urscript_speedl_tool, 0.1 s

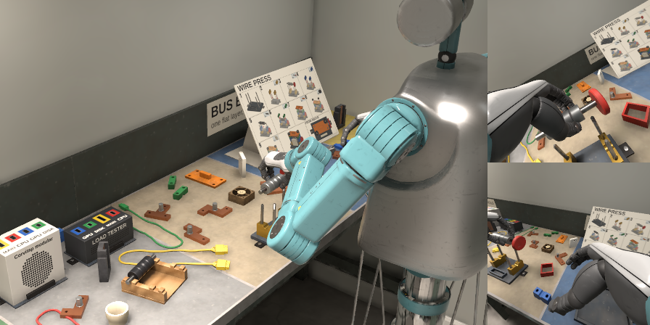R 347 821 1781, -36 82 -45, -79 0 62, 76, tips 15 1 124, 24 92 125, 7 93 126. L 100 852 1615, -4 93 37, 78 26 -57, 25, tips 16 -27 124, 24 -67 125, 7 -66 125. Base. Camera 1002, 1 44 90, 100 -1 0

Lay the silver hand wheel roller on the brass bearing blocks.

speedl(in_tool([0.000, 0.000, 0.000, 0.00, 0.00, 0.00]), a=5) # right
rq_move(52) # right
set_thumb([0.000, 0.000, 0.000]) # right
set_index([0.000, 0.000, 0.000]) # right
set_middle([0.000, 0.000, 0.000]) # right
speedl(in_tool([0.007, 0.020, 0.004, 0.00, 0.00, 0.00]), a=5) # left
rq_move(228) # left
set_thumb([0.000, 0.000, 0.000]) # left
set_index([0.000, 0.000, 0.000]) # left
set_middle([0.000, 0.000, 0.000]) # left
set_base([0.000, 0.000, 0.00])
